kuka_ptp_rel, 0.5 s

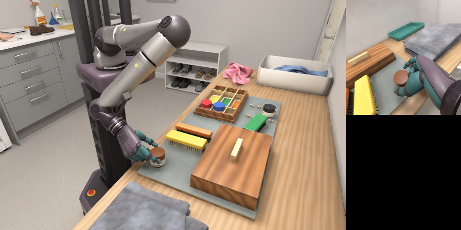R joints -11 77 -45 125 -32 -95 97, 467 -74 862, 39 67 -63, 86 -50 0, 44, tips 15 6 124, 14 87 125, 6 43 74, -10 40 66, -22 39 60. Torso joints 730. Base. Camera 963 -409 1359, -66 55 -51, 64 77 0

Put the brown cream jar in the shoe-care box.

GRIP(35.8)
SET_thumb({thumb_x 0.0, thumb_y 6.4, thumb_z 0.0})
SET_index({index_x 0.0, index_y -7.0, index_z 0.0})
